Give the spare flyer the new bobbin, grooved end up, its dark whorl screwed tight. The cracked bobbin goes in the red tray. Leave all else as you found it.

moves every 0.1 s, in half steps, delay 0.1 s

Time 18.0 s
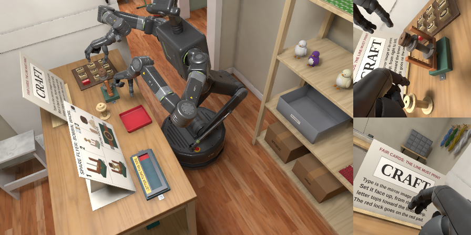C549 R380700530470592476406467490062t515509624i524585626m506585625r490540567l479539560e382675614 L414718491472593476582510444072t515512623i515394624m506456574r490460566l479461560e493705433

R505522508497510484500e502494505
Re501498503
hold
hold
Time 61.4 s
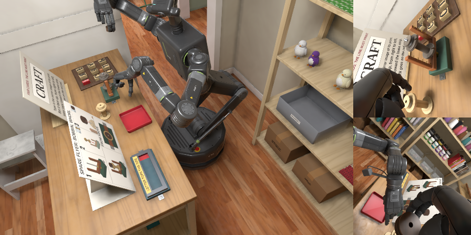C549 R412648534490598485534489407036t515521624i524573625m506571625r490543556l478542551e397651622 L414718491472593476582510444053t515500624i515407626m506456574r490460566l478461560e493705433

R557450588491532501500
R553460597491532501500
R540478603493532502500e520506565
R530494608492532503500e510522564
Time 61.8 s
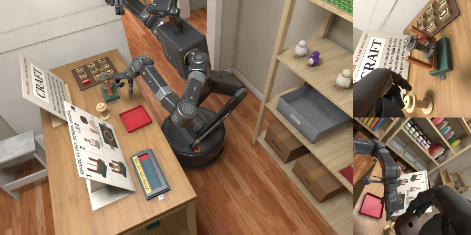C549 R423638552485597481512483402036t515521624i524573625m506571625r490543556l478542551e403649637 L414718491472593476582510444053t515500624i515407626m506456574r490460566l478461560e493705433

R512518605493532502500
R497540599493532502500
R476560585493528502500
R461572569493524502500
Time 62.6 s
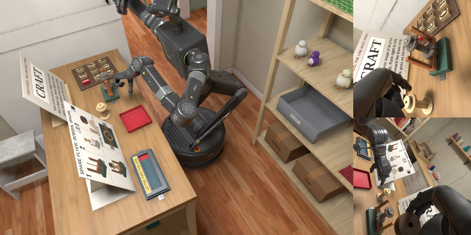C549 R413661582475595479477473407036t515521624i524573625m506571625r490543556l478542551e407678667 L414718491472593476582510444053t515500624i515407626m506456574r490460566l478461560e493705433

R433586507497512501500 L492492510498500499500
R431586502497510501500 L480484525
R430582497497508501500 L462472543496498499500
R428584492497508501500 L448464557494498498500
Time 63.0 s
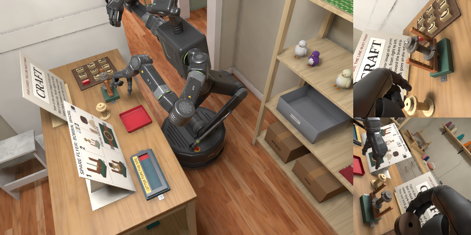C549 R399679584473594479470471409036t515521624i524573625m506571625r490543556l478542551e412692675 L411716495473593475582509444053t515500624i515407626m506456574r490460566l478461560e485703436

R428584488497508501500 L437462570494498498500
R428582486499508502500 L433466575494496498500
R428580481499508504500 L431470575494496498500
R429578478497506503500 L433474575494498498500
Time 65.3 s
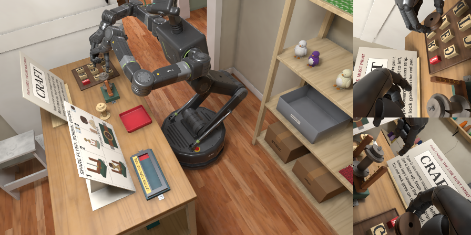C549 R365716576470593480461469414036t514521624i524573625m506571625r490543556l478542551e415699677 L381707528478591465585500447053t515500624i515407626m506456574r490460566l478461560e448687467

L505540498t500499500i500499500m500500499
L505552498t500498500i501500500m500500499
L505552498t501484500i501515500m500500498r500500498l501500498
L503546499t502468496i502532497m500500497r500500497l501500497
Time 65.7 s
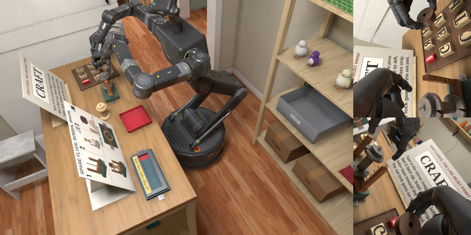C549 R365716576470593480461469414036t514521624i524573625m506571625r490543556l478542551e415699677 L381715528478591465585500447048t515495625i515409626m506456573r490460566l478461560e448693465

L503534499t500504499i500497499m500500501r500500501l500500501
L504518500r500500502l500500502
Lt501522500i500480499
Lt501512500i501482499
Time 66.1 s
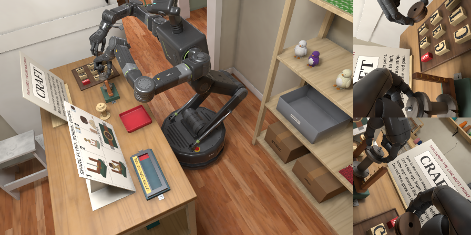C549 R366716576470593480461468414036t514521624i524573625m506571625r490543556l478542551e415699677 L382720528477591465585501447042t515492624i514415626m506456574r490460566l479461560e449696464

Lt500503500i500495500
Lt500498500i500502500
R504496500 Li500504501m500500501
Lt500493500i500508500
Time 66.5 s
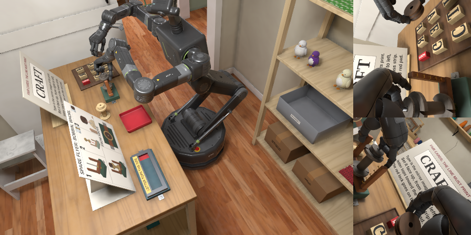C549 R365716576470593480461469414036t514521624i524573625m506571625r490543556l478542551e415699677 L382721528478591465585500447051t515498624i515407625m506456574r490460566l479461560e449696464

Lt500488500i500512500
Lt500493500i500507500l500500499
Lt500500501i500501500l501500500
Lt500498500i500501500
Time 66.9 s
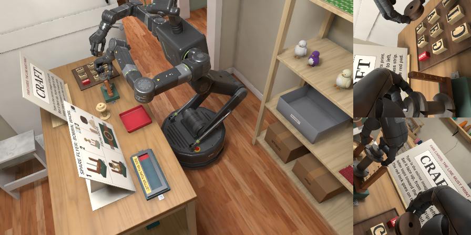C549 R365716576470593480461469414036t514521624i524573625m506571625r490543556l478542551e415699677 L382721528478591465585500447037t515489624i515417625m506456574r490460566l479461559e449696464

Lt501489499i501512499m500500499r500500499l500500499
Lt502472495i503528495m500500497r500500497l500500498
Lt503463490i504538489l500500497
Lt502468492i503533492m500500497r500500497
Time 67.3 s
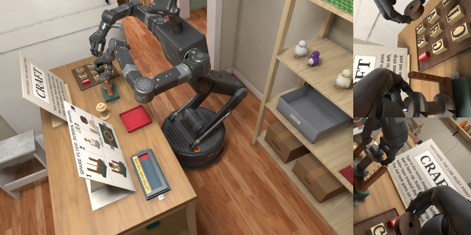C549 R365716576470593480461469414036t514521624i524573625m506571625r490543556l478542551e415699677 L382721528478591465585500447033t515486624i515420625m506456572r490460564l479461558e449696464

Lt502470493i504531493m500500497r500500497l501499497
L503484499t501476495i504526495m500500497r500500497
L503466499t501483497i503520497m500500497r500500497l501499498
L503444499t501488499i501514499m500500497r500500497l500500498
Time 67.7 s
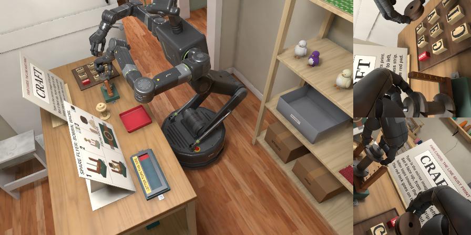C549 R365716576470593480461469414036t514521624i524573625m506571625r490543556l478542551e415699677 L381720528478591465585500447032t515485624i515420625m506456569r490460561l479460555e448695465

L503426499t501491499i501511499m500500497l500500498
L503410499t500494500i500508500m500500497r500499498l500500498
L503404499t500494500i500507500m500499498l500499499e499440519
L510406491t500492499i500509499r499498499e507442511
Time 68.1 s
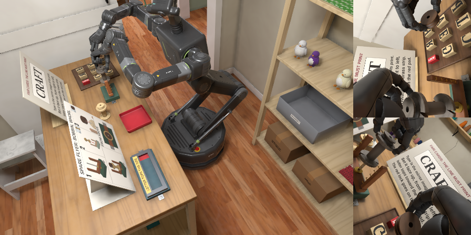C549 R365716576470593480461469414036t514521624i524573625m506571625r490543556l478542551e415699677 L381705528478591465585500447034t515487625i515420625m506456565r490460558l479460552e448685467

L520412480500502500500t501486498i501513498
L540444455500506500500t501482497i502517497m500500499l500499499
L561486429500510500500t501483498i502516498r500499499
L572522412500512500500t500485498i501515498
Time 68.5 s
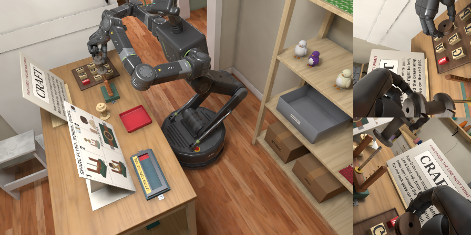C549 R365716576470593480461468414036t514521624i524573625m506571625r490543556l478542551e415699677 L387691522477591465583500445034t515486624i515420625m506455564r490458557l478458552e454681461

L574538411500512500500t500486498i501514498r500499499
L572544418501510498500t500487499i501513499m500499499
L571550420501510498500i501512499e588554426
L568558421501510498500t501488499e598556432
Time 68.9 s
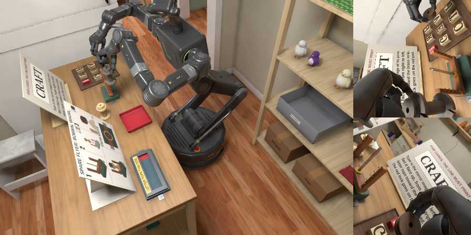C549 R365716576470593480461469414036t514521624i524573625m506571625r490543556l478542551e415699677 L401698504474591467579500438034t515487624i515420625m506455563r490457556l478458551e470692444

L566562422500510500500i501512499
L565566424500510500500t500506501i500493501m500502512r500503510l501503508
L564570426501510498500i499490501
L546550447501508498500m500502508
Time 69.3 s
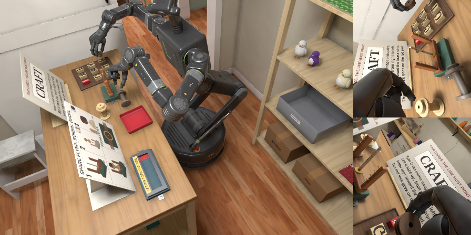C549 R365716576470593480461469414036t514521624i524573625m506571625r490543556l478542551e415699677 L414712488472591470574501432023t515480624i516426625m506457569r490460562l479460555e493704433

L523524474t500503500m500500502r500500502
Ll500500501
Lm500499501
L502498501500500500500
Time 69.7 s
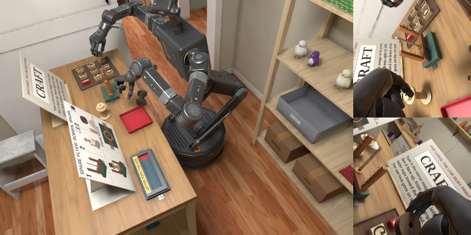C549 R365716576470593480461469414036t514521624i524573625m506571625r490543556l478542551e415699677 L418717483471591471572500430030t515484625i515422625m506457574r490460566l479461559e498706432

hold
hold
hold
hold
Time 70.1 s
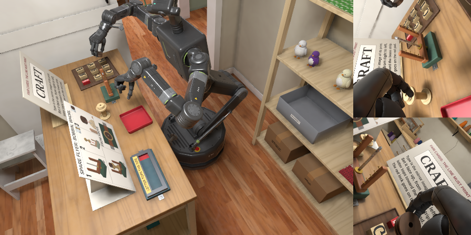C549 R365716576470593480461469414036t514521624i524573625m506571625r490543556l478542551e415699677 L418717483471591471572500430031t515485625i515421625m506456575r490460566l479461560e498706432

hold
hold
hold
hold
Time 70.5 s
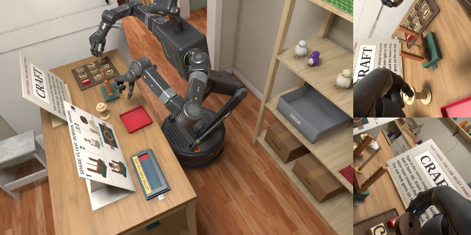C549 R365716576470593480461469414036t514521624i524573625m506571625r490543556l478542551e415699677 L418717483471591471572500430031t515485625i515421625m506456575r490460566l479461560e498706432

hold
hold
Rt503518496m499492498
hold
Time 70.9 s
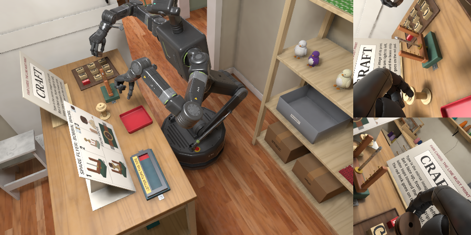C549 R365716576470593480461469414036t514521624i524573625m506571625r490543556l478542551e415699677 L418717483471591471572500430031t515485625i515421625m506456575r490460566l479461560e498706432

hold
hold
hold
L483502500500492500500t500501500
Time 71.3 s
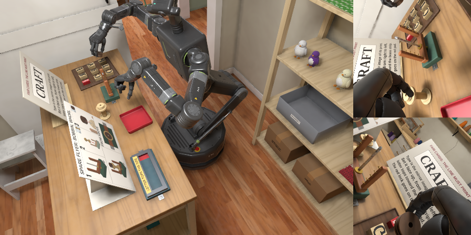C549 R365716576470593480461469414036t516521624i524573625m505571625r490543556l478542551e415699677 L418717483471591471572500430031t515485625i515421625m506456575r490460566l479461560e498706432

L463506501500480500500t500507500i500494500
L437512502500468500500t500512500i500488500
L420514502499460502500t500514500i500486500
Rt501518496m500493498 L408518501499454502500i500490500
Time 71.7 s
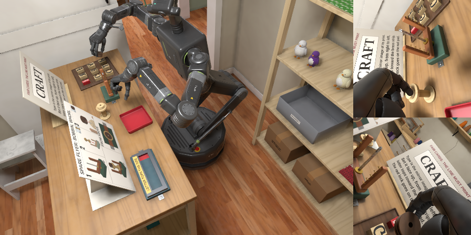C549 R365716576470593480461469414036t516521624i524573625m505571625r490543556l478542551e415699677 L409719483477591467582500443044t515493625i515413626m506456575r490460566l479461560e487706435

L403518502497452501500
L406518501497452501500
L414516502497456501500
L436510499499468502500
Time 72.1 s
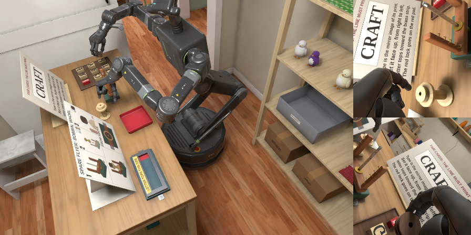C549 R365716576470593480461469414036t515521624i524573625m505571625r490543556l478542551e415699677 L389723483489591460596499473055t515500625i515406625m506456575r490460566l479461560e468705445

L458506499499478502500
L479502499499488502500
Rt500517496
hold
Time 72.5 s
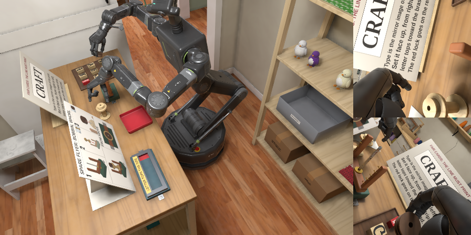C549 R365716576470593480461469414036t515521624i524573625m505571625r490543556l478542551e415699677 L381724483495591459599500487055t515500625i515406625m506456575r490460566l479461560e463705449

hold
L504516500t500497500i500504500
L505532498
L505542498t500501500i501500500e508518495
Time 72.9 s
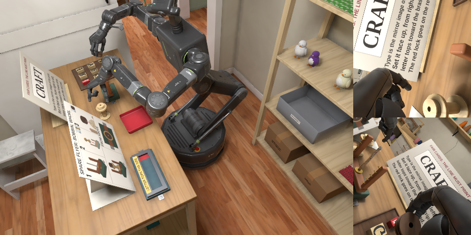C549 R365716576470593480461469414036t514521624i524572625m505571625r490543556l478542551e415699677 L381727483494591459599500486052t515499625i515408626m506456575r490460566l479461560e463707449

L505542498t501490500i501510500m500500498r500499499l500500499
L504540500t500499500i500501500m500500499r500499500l500499500
L503532499t500493500i500508500l500500499
L502518501t499503500i499496500m500500501l500500501
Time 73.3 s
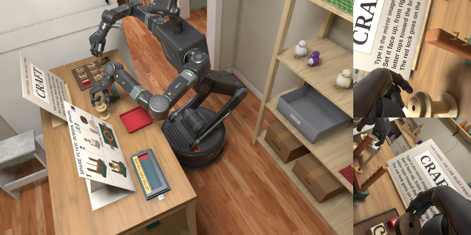C549 R365716576470593480461469414036t514521624i524572625m505571625r490543556l478542551e415699677 L382735483494591458599500486045t515494625i515413626m506456573r490459566l479461559e465711448

hold
hold
Lt500502499
hold
Lt500498500i500504500
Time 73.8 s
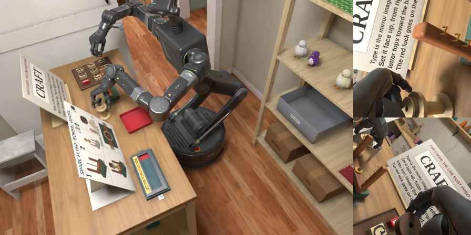C549 R365716576470593480461469414036t514521624i524572625m505571625r490543556l478542551e415699677 L382737483494591458599500486048t515497624i515410626m506456574r490459566l478461560e465711448

Lt500492500i500509500
Lt500489500i500510500
Lt501490500i501507500m500500499r500500499l501500499
Lt502475496i503522496m500500497r500500497l501500497
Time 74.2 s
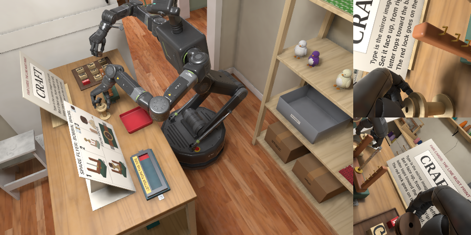C549 R365716576470593480461469414036t514521624i524572625m505571625r490543556l478542551e415699677 L382737483494591459599500486036t515488624i515419626m506456574r490459566l479461560e465711448

Lt503461490i504537490
L503486499t503459488i504540487m500500497r500500497l501500497
L503468499t503463489i504536489m500500497r500500497l501500497
L501444503t502470493i505529493m500500497
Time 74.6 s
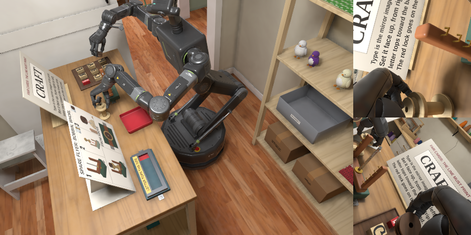C549 R365716576470593480461469414036t514521624i524572625m505571625r490543556l478542551e415699677 L382735483494591459599500486032t515485624i513420625m506456570r490459562l479461556e465710448

L498428510500504500500t501479496i504521496m500500497r500500497l500500498
L491416524500508500500t500485498i503515498m500500497l500500498
L485410539500514500500t500489499i502511499m500500497r500499497l500500498
Rt503518496m501493498 L480404552500518500500t500492499i501508499m500500497l500499498e464440533
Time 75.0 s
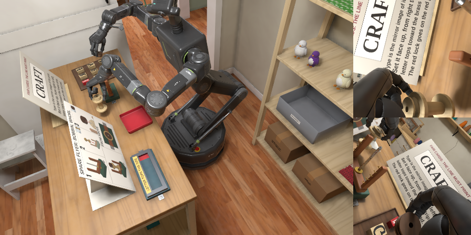C549 R365716576470593480461469414036t514521624i524572625m505571625r490543556l478542551e415699677 L379719488492591459598500481033t515486625i515420625m506456566r490459559l479461553e460702452

L483408558500520500500t500493499i501506499
L489410564500520500500t500494500i500505500r499499499l500499500
L495418571500520500500t501491499i501510499m500499500l500499500
L500424579500522500500t501486499i501515499
